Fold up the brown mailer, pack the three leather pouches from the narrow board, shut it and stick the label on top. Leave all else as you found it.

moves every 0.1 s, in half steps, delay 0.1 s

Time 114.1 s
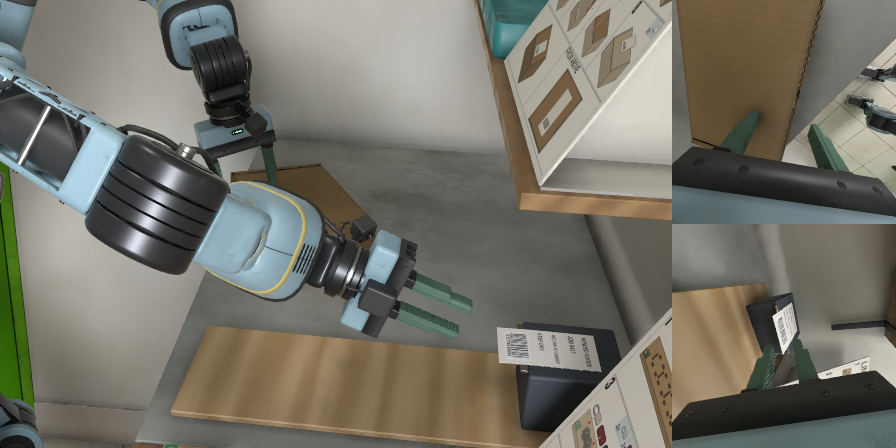C525 R538645494593534488533406496026e460587441 L469656602520598507408521467073e420580662

L500476500
L505448502499500503460
L531440509499500503460e502462499
L556448519500500504460
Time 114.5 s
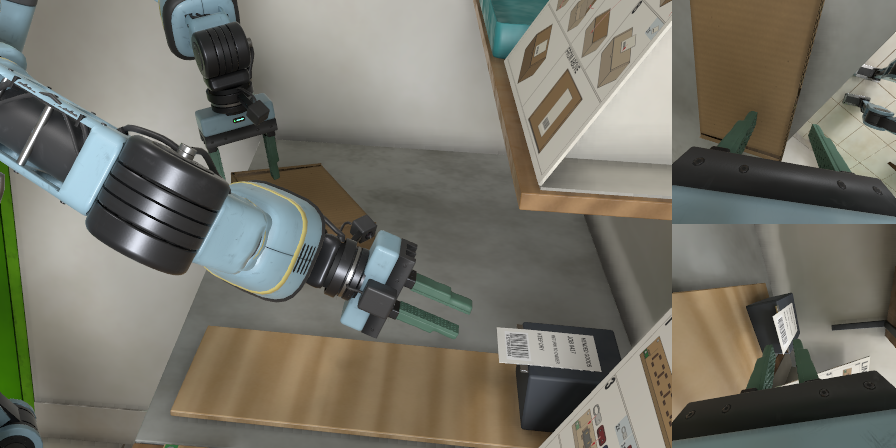C525 R538645494593534488533406496026e460587441 L469650602519598507408520467072e420578662

L569452522498500505460
L571454523498500505460
L571454523498500505471
L564456522498500505500
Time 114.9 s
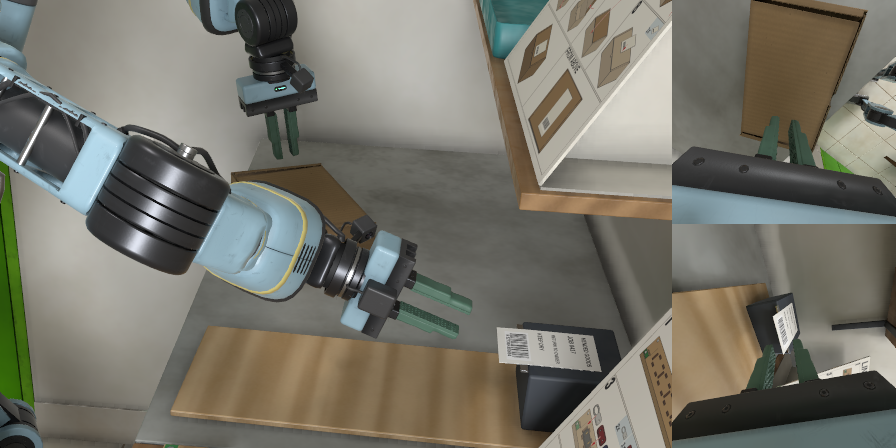C525 R538645494593534488534406496026e460587441 L485638607515599505407516466008e422573659

L539472512
hold
hold
hold
